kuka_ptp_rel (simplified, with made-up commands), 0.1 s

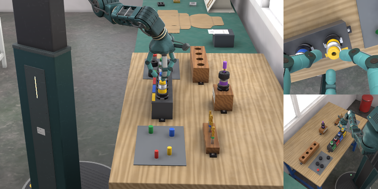R joints 111 50 48 40 -97 94, -48 -539 163, 0 0 -100, -95 32 0, 35, tips 0 -26 152, 22 13 152, -22 13 152. Torso joints 796. Base. Camera -1470 -1361 849, 76 49 -42, 54 -84 -1

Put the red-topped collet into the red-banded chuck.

PTP_REL {A1 -0.80, A2 -3.79, A3 7.79, A4 0.50, A5 -2.84, A6 3.21}
GRIP(36.6)
